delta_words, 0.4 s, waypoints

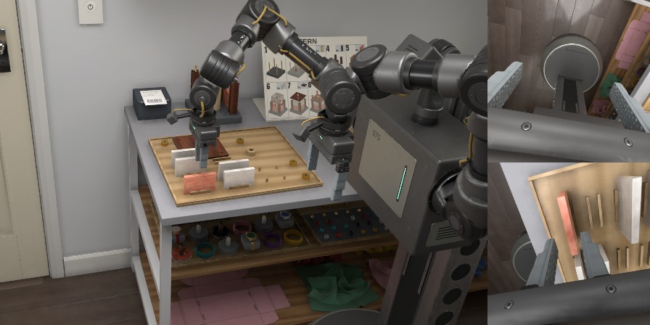R -52 865 1417, 0 100 0, -34 0 94, 30. L 226 675 1061, 0 100 0, -33 0 94, 110. Base. Camera 982, 4 52 85, 100 -8 0

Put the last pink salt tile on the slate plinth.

R left 2 down 56 tipaway 0 L right 0 B500500500
